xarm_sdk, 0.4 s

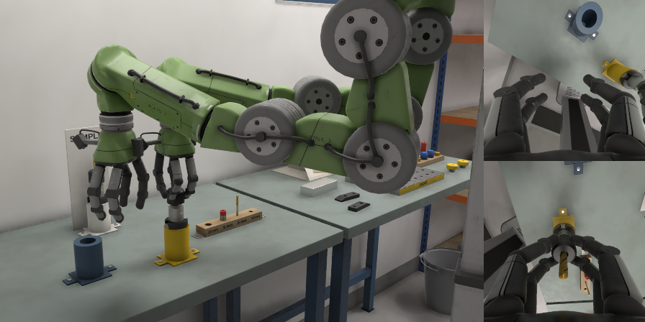R 529 50 1018, 0 0 -100, 91 -41 0, 14, tips 20 -15 145, 18 16 145, -18 14 145, -18 -15 146. L 516 241 1046, 0 0 -100, 18 -98 0, 57, tips 18 37 147, 18 -37 146, -18 -36 146, -18 36 146. Base. Camera -98 909 1362, 46 -85 -25, -88 -47 1
right.set_servo_cartesian([528.7, 50.2, 1017.8, 179.9, 0.2, 66.0])
right.set_gripper_position(97)
right.move_thumb(20.0, -14.6, 145.2)
right.move_index(18.4, 15.7, 145.3)
right.move_middle(-18.4, 14.4, 145.3)
right.move_ring(-18.4, -14.6, 145.6)
left.set_servo_cartesian([516.1, 241.0, 1045.6, -179.9, -0.1, 10.3])
left.set_gripper_position(387)
left.move_thumb(18.1, 36.6, 146.6)
left.move_index(18.4, -36.8, 146.5)
left.move_middle(-18.4, -36.4, 146.4)
left.move_ring(-18.4, 36.3, 146.3)
base.move(0.0, 0.0, 0.0)

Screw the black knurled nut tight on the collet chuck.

right.set_servo_cartesian([527.7, 51.1, 1018.0, 180.2, 0.1, 17.4])
right.set_gripper_position(1)
right.move_thumb(18.4, 4.2, 135.9)
right.move_index(18.4, -13.6, 129.9)
right.move_middle(-18.4, -13.3, 130.7)
right.move_ring(-18.4, 14.4, 129.6)
left.set_servo_cartesian([516.1, 241.3, 1046.1, -179.9, 0.0, 10.2])
left.set_gripper_position(390)
left.move_thumb(18.0, 36.8, 146.6)
left.move_index(18.4, -37.2, 146.5)
left.move_middle(-18.4, -36.7, 146.4)
left.move_ring(-18.4, 36.4, 146.3)
base.move(0.1, 0.0, 0.0)
